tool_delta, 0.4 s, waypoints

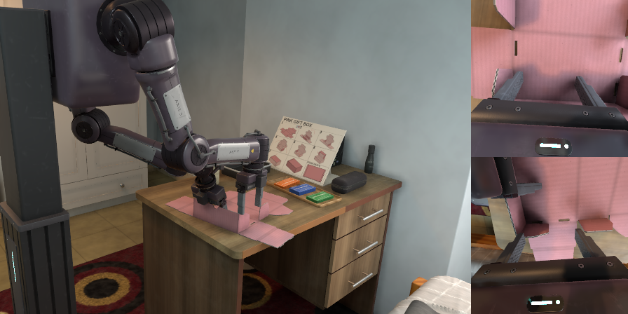R 70 534 1218, -2 100 -4, 60 4 80, 86. L -46 593 1277, 21 94 28, 79 0 -61, 90. Base. Camera 610, 1 29 96, 100 -4 0

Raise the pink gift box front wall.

R500503510496501501497 L524502477500499501501 B501500500
